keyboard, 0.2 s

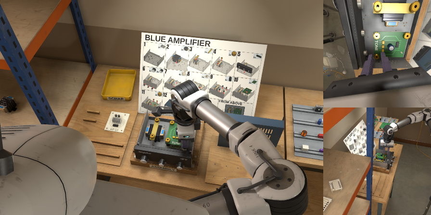R 36 874 577, 0 100 1, -2 -1 100, 22. Base. Camera 961, -3 77 63, 100 4 0

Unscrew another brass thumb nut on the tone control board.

> s1 e24 x15
